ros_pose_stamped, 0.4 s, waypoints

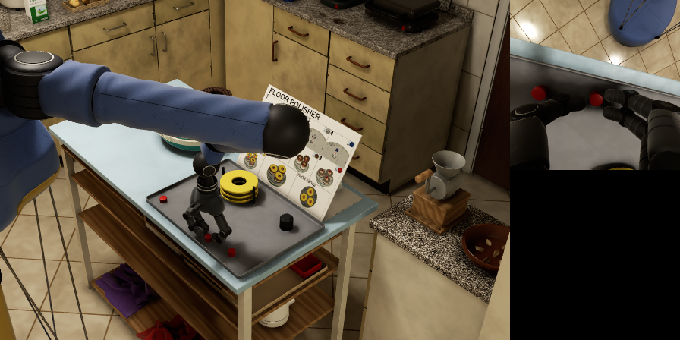R 427 -451 24, 0 1 -100, 16 99 1, 26, tips 0 -25 159, 15 24 160, -15 23 161. Base. Camera -885 -1337 1393, 71 40 -58, 49 -87 1
pose: {position: {x: 0.4269, y: -0.4512, z: 0.0236}, orientation: {x: 0.080, y: 0.997, z: 0.005, w: 0.000}}
gripper: {position: 0.0260}
thumb: {thumb_x: 0.0000, thumb_y: -0.0249, thumb_z: 0.1589}
index: {index_x: 0.0152, index_y: 0.0238, index_z: 0.1604}
middle: {middle_x: -0.0152, middle_y: 0.0235, middle_z: 0.1605}
base: {forward: 0.0000, left: 0.0000, turn_left: 0.000}

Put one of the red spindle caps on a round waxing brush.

pose: {position: {x: 0.4259, y: -0.4507, z: 0.0201}, orientation: {x: 0.080, y: 0.997, z: -0.001, w: -0.001}}
gripper: {position: 0.0264}
thumb: {thumb_x: 0.0000, thumb_y: -0.0251, thumb_z: 0.1585}
index: {index_x: 0.0152, index_y: 0.0237, index_z: 0.1605}
middle: {middle_x: -0.0152, middle_y: 0.0234, middle_z: 0.1606}
